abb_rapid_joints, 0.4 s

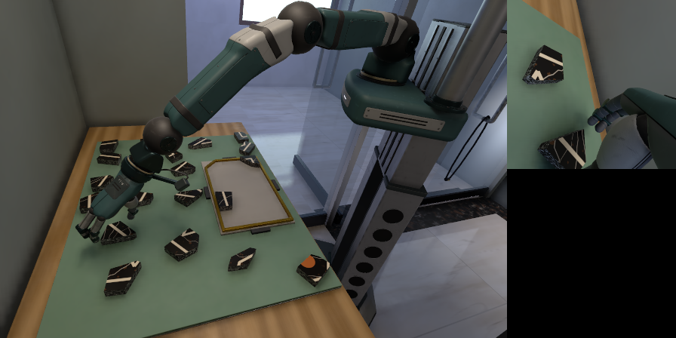R joints -44 81 49 9 -29, 611 523 53, 29 -13 -95, 40 92 0, 69, tips 15 5 124, 21 89 126, 4 89 125. Torso joints 808. Base. Camera 261 866 515, 13 -82 -56, -97 -23 11
MoveAbsJ [-43.8,81.2,49.2,8.9,-29.0], vmax, fine, tool0;
g_MoveTo 68.7;
Set_thumb [15.2,5.3,124.4];
Set_index [20.6,89.0,125.7];
Set_middle [4.3,88.9,125.4];
Set_torso [808.3];
Set_base [0.0,0.0,0.0];

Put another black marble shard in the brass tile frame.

MoveAbsJ [-43.9,82.4,48.0,8.9,-28.9], vmax, fine, tool0;
g_MoveTo 69.0;
Set_thumb [15.2,4.9,124.4];
Set_index [20.6,88.8,125.7];
Set_middle [4.3,89.3,125.4];
